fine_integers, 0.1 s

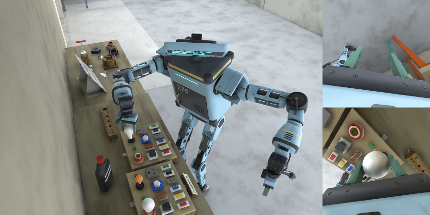R 521 -104 216, 0 0 -100, 52 -86 0, 58. L 249 646 107, 0 1 -100, 97 24 0, 68. Base. Camera 1151 802 1258, -55 -55 -63, -70 72 -2
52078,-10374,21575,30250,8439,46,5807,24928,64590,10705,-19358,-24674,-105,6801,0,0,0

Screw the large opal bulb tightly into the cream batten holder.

53418,-5634,19875,29897,9620,47,5358,24935,64605,10715,-19361,-24678,-95,6801,-7,-1,1
